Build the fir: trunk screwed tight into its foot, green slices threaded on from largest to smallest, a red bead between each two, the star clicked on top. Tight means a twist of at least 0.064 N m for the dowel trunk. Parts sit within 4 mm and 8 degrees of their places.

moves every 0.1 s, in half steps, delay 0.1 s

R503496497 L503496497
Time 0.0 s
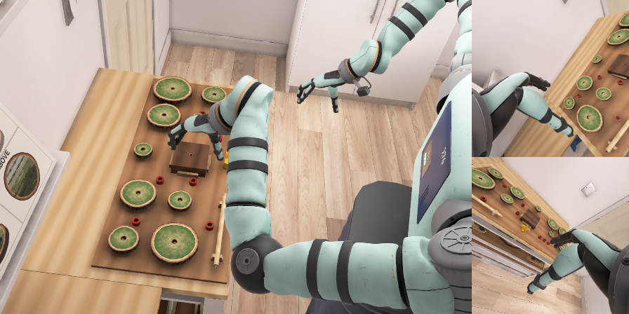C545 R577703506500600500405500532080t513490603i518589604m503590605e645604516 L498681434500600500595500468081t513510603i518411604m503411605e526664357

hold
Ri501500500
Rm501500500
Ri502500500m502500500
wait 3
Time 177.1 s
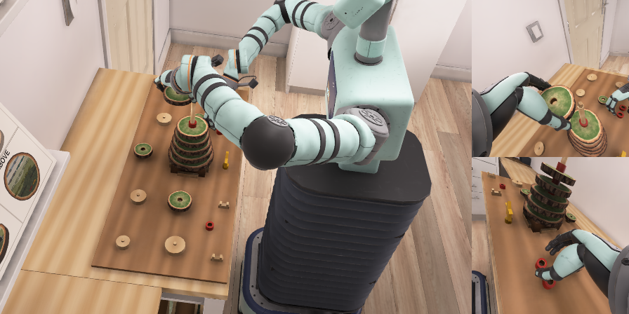C545 R515758539519593469415500447038t513513605i520565605m505565605e566702626 L485695497520591535586500449075t513503605i517416606m504416605e529643404

R501498498
hold
R503500500t500503500i500497500m500497500 L504496501
R504514498t500506500i500495500m500495500 L517496508
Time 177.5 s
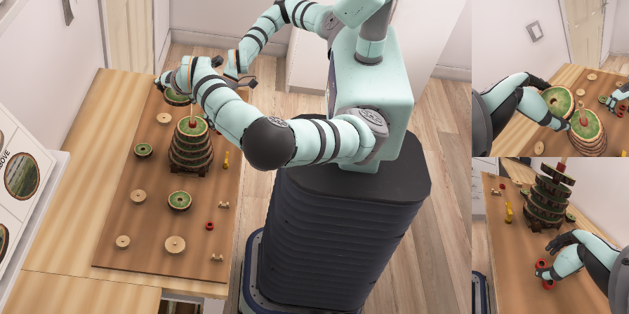C545 R515758539519593469415500447038t513513605i520565605m505565605e565702626 L485695496520591535586500449074t512503604i517416606m504416605e529643404

R504528498500498500500i500495500m500495500 L529498518
R503522500t500505500i500495500m500495500 L535498523
R500510500t500505500i500495500m500495500 L534496522
R500502500t500501500i500499500m500499500 L529498518
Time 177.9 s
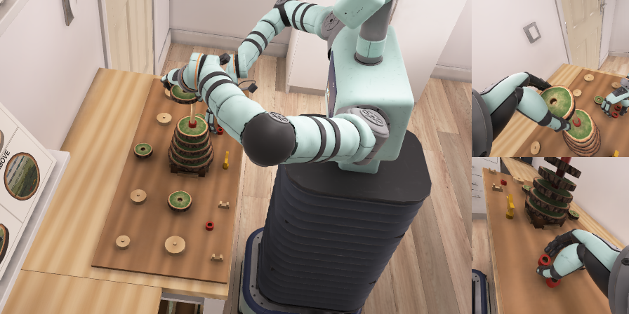C545 R515762539519593469416500446028t513519605i520559605m505560605e566705625 L490695500520591535586501449074t512503604i517416606m504416605e529641405

R503500500t500505499i500497499m500497499 L521500515501502498500
Rt500505499i500497499m500497499 L512502507
L506506502
Ri500499500 L504510501
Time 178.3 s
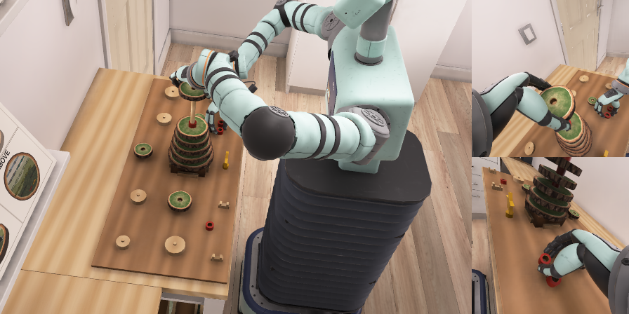C545 R515763539519593469415500447020t513523604i520556605m505557605e566705625 L494696503521591535586500448074t512503604i517416606m504416605e529640407

Ri500499500 L503516500
L503522500
Ri500498500 L503526500
L501534498e491510505
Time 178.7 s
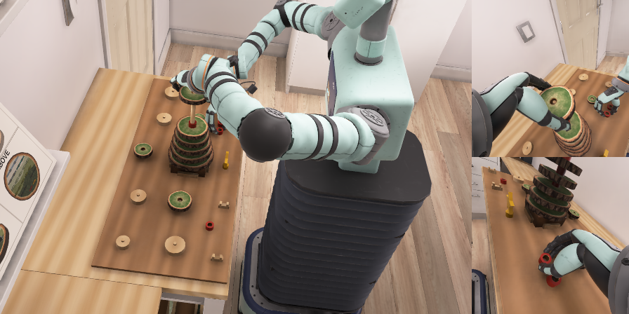C545 R515763539519593469415500447018t513524604i520556605m505555604e566705625 L494700503521591535586500448074t512503604i517416606m504416605e528642407

R501496498 L503546497
R501492498m500499500 L503560500t501496501
R501486498m500498500 L503568500
R501476498 L503560497
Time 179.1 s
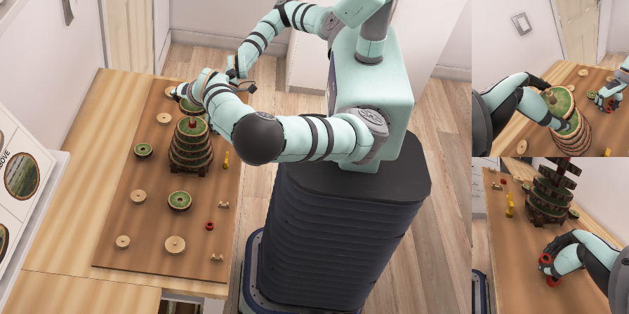C545 R515762539519593469415500447018t513524604i520555605m505555604e566705625 L494711503521591535586500448074t512503604i517416606m504416605e525646409

R501468498t501503500i500498500 L503546497
R503464500 L503528500
R503468500t500502500 L503514500
R504480498
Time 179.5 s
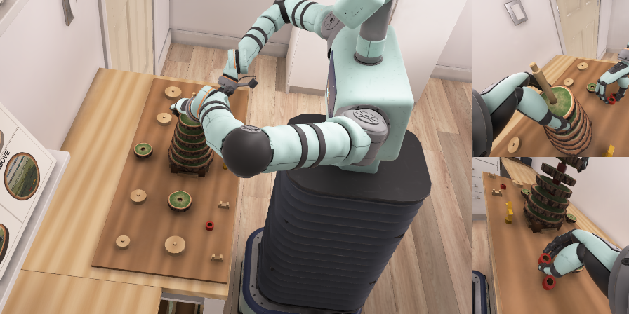C545 R515757539519593470415500447017t513524604i520555605m505554605e565701626 L494722503521591535586500448075t513503604i517416606m504416605e522654409

Rt500501499m500500501
L501498498
hold
R500494497t500501500m500500499 Lt500497500i500502500
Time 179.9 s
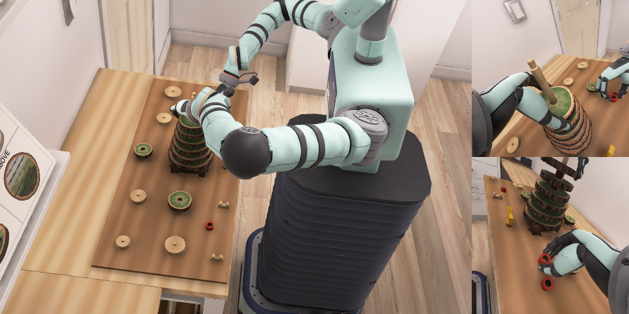C545 R515754539519593469415500447018t513524604i520555605m505554606e565700627 L494723503521591535586500448075t513503604i517416606m504416605e521655409

R496480492500502500500 L503496500t500499500i500501500
R491464485i500499499 L503494497t500501500i500499500m500499500
R483442476500504500500t500501500 L497490487t500501500m500498500
R478422467500504500500 L489488476t500502500i500498499m500497500
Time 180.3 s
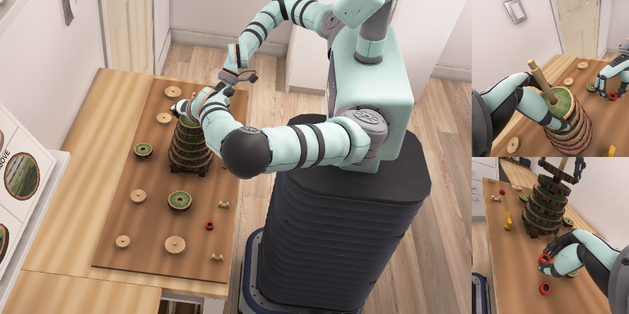C545 R514751538519593469415500447018t513523604i520554605m505554605e563698626 L494722503521591535586500448075t513504604i517416606m504417605e521655409

R476410463502504501500i499500500 L480490455500498500500t500502500m500497500
R473406460500506500500t501503499i499499500m500499500 L475496439500494500500t500505499i500497499m500497500
R471404459500506500500t501504499 L485522429500488500500i500495499
R472404462500504500500i500498500 L498550426500484500500
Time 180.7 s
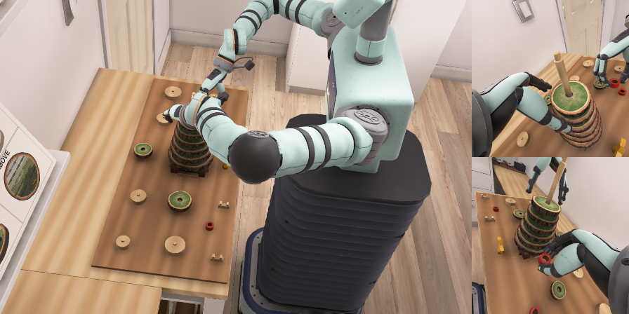C545 R508732530518593469413500451018t513523604i520555605m505554605e553691622 L490721494520591536587500450079t513507604i517417606m504413606e526653403

R472404462500506500500 L502564427500480500500t500501500
R473404460500506500500t500502500 L504566428499480502500
R472404462499506502500 L504568428499480502500
R472408462499506502500t500501500 L502566430498480499500
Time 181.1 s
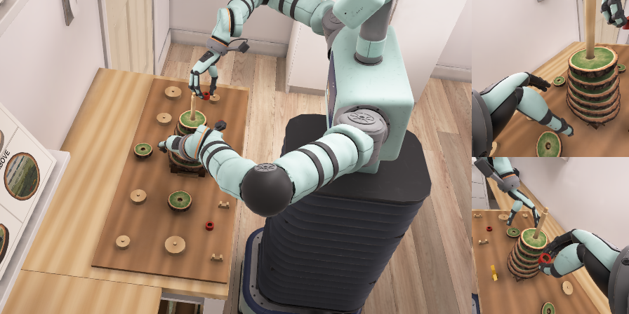C545 R501712522517593468411500455017t513524604i520555605m505554605e543679615 L489734478515591538593500463081t513510603i518412605m504412606e532663392

R472428462i500499500 L504558441498482499500
R472452462500504500500t500501500 L505550455500486500500
R477472468 L503540471500490500500e508524491
R482484478499502502500m500500501 L501530483
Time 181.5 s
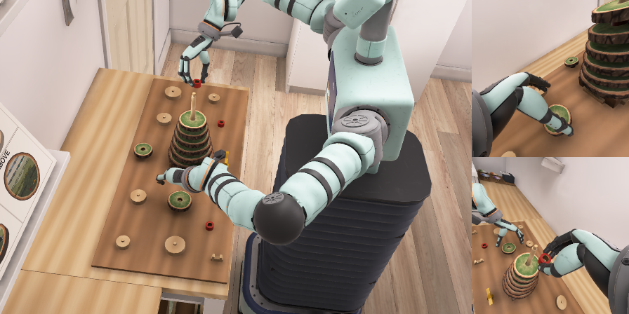C545 R494696513516593468409501458018t513524604i520555606m505554605e535670605 L489748465511591540597500475081t513510604i518412605m504412606e538672385

R488492486t500501500 L502520494499498502500
R493496489 L503514500
R497498495 L503508503
R500498497 L503504500
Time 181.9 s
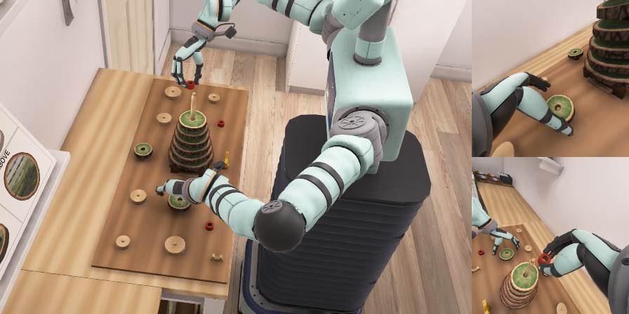C545 R491694508515593467409500458018t513523605i520555606m505554606e532669601 L489754463509591540597500478081t513510604i518412605m504412606e538676384

R501498498500502500500
L502498501
R502496501
hold
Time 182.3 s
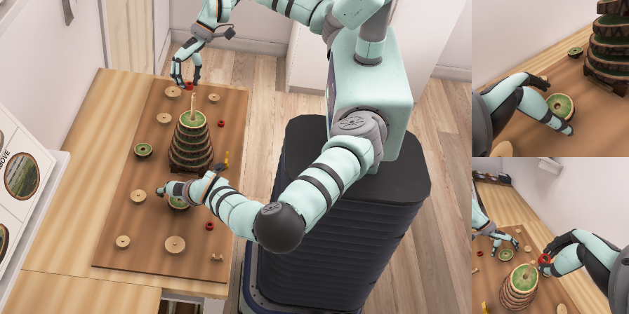C545 R490695508515593467409500459018t513523605i520555606m505554606e531669600 L489755462509591540597500478081t513510604i518412605m504412606e538676384

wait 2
R503498503 L503496503
L502496504
R503496503
R503496503
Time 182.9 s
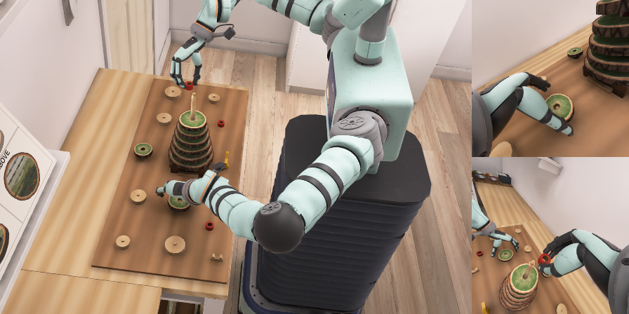C545 R490695508515593467409500459018t513523605i520555606m505554606e531669600 L489755463509591540597500478081t513510604i518412605m504412606e538676385

hold
hold
R509498495505500504500 L503512500t500492501i500508501m500505500
R516496490508500506500 L503526500i500512501m500510500
R518496487512500507500 L504522501i500506501m500511500
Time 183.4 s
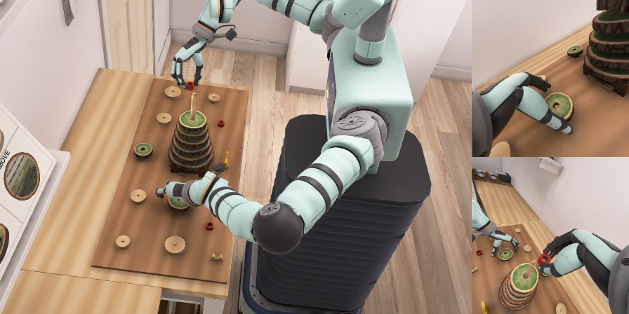C545 R491694507513594469409500459018t513523605i520555606m505554606e531668600 L489757463509591539597500478078t513506604i517416605m504414606e538677385

R517500485512500507500 L502508501t500495500i500504500m500504500
R513500490507500503500 L502502501t500496500i500502500m500504500
R508502496 Lt500496500
R504508501 Lt500498500i500499500m500501500
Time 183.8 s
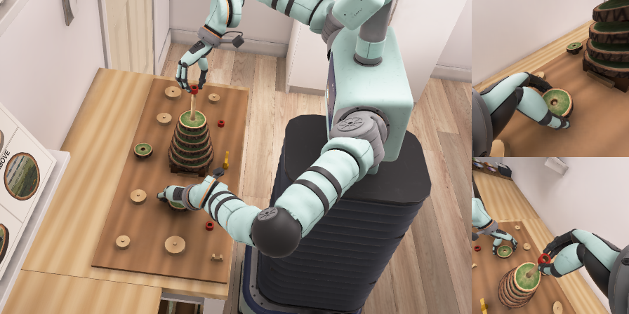C545 R494695505510597476409499459018t513523605i520555606m505554606e530665597 L489760463509591540597500478064t513500605i517423606m504422606e538680385

R503516503 Lt500496501i500501500m500501500
R503522503
R502526501 Lt500495500i500502500m500503500
R502532501496500499500
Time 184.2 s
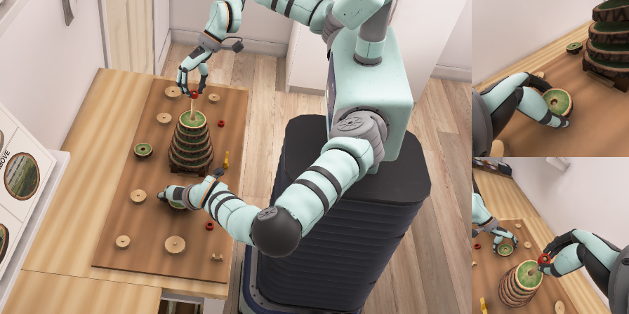C545 R494700505510597476409499459018t513523605i520555606m505554606e530667597 L489760463509591540597500478063t513498605i517423606m504423606e538681385

R503540503491500498500
R502552504491500495500 Lt499497500i500502500
R502560504493500497500
R502552504
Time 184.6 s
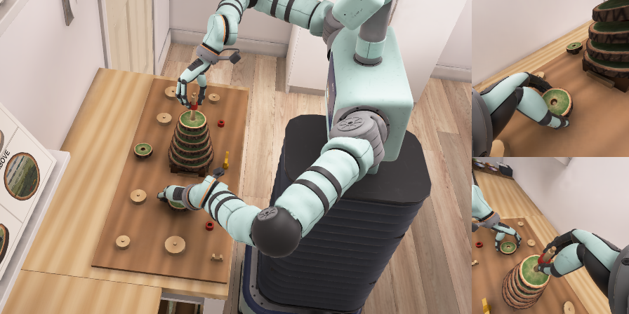C545 R494710505512595471409499459018t513523605i520555606m505554606e530675599 L489760463509591540597500478062t513498605i517423606m504423606e538681385

R503538503 L503496500
R503522500 L503490500t500495500i500502500
R503510500 L502484501
L502476501
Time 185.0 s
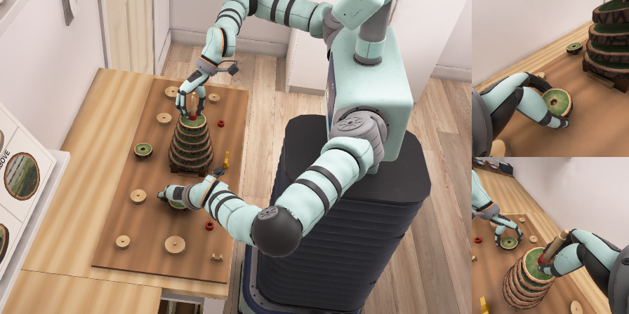C545 R494718505512594470409499459018t513523605i520555606m505554606e531682599 L489759463509591540597500478062t513498604i518423605m504423606e538680385

L502468501
R503498503 L502466501
L502468501
L502478501
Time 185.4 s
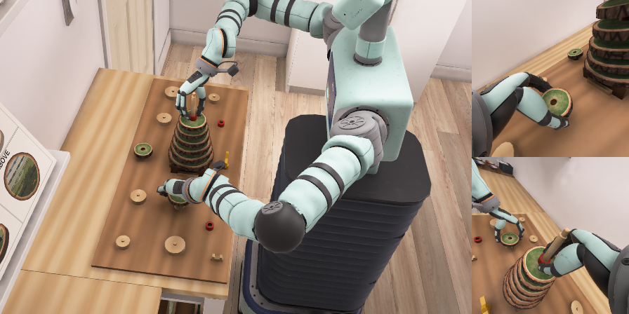C545 R494718505512594470409499459018t513523605i520555606m505554606e531683599 L489753463509591540597500478062t513498604i518423605m504423606e538676384

hold
R502498501
hold
L503494503
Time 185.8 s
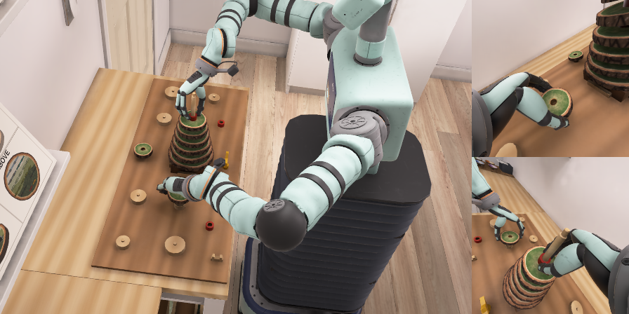C545 R494718505512594470409499459018t513523605i520555606m505554606e531683599 L489751463509591540597500478062t513498604i518423605m504423606e539674384

Rt500501500i500499500 L502484507500502500500
R502494504t500499500i500501500m500501500 L501468511500504500500
R497490513t500498500i500502500m500502500 L501450518500506500500
R493486528t500497500i500503500m500503500 L500434526500508500500t501495500m500503499e490452515
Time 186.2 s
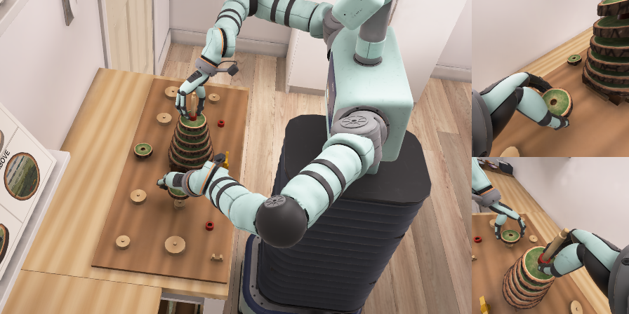C545 R493718505512595470409499459019t513523605i520556606m505555606e531683600 L489747464510591539597500476062t513498604i518423605m504423606e539672384

R491486552498496499500t500497500i500503500m500503500e525500536 L499422530500510500500e491440518
R499490571498490499500t500494500i500506500m500507500 L499416533500510500500e494438521
R523506580500482500500t500493500i500507500m500508500 L501414534500510500500t501496501m500502500
R547520579500472500500 L501412534500512500500t500497500i500501500
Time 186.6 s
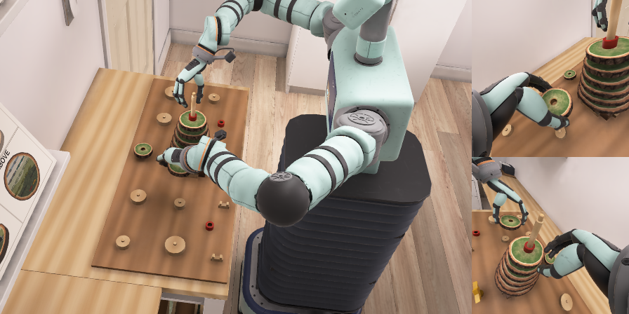C545 R493717518514594470411499454028t513519605i520560606m505560606e536682607 L488730471513591539595500469062t513498604i518423605m503424605e538660387

R556536574498466499500 L499412533500512500500t500498500
R556550568500464497500 L499414533500512500500t500497500
R549566560500464497500 L500414536500512500500t500496500i500502500
R541576551500464497500 L497418539500512500500t500496501i500501500
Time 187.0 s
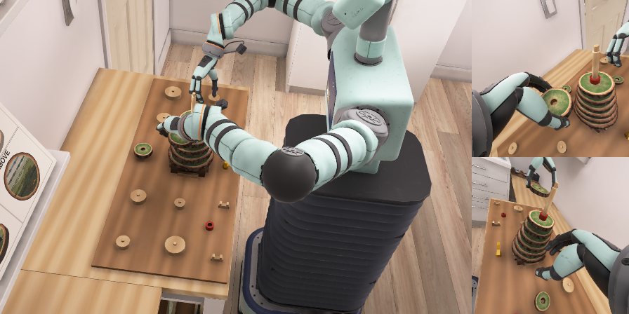C545 R504726534522594474425499434037t513514605i520564606m505565606e551685621 L488711478516591537592500460062t514498604i518423605m503424605e538648391

R536582547500466497500 L498426544501512498500t500497500
R536584544500468497500 L497436549501510498500t499498500
R531574538501472498500 L498460550500508500500t499496500
R526562529500478500500 L498480550500508500500
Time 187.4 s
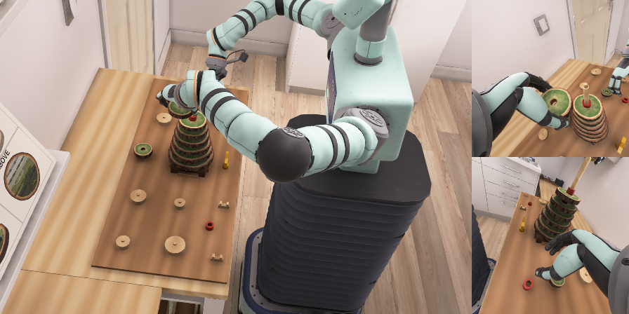C545 R512745544529593480444500417038t513514605i520565606m505565606e560694626 L487696488519591536588500453063t513499604i518423605m503424605e536642397

R516546518500484500500 L498492537502506501500t500497500
R510534510 L500496526502504501500e484494523
R506524502503496500500 L499496517t500498500
R504518501 L503496513i500500501m500501500
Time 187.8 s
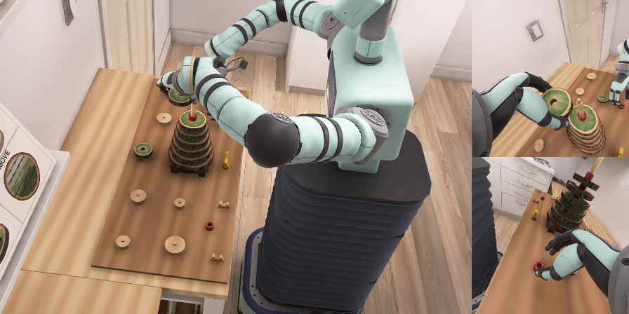C545 R515755548531593482452500412038t513514605i520565606m505565606e563700626 L486695496521591535586500449062t513498604i518423605m503424605e531641403

R503512500 L502498507t500498501
R501504498 L502498504
L502498501t500497501i500502500m500502500
Lt501495500m500503500
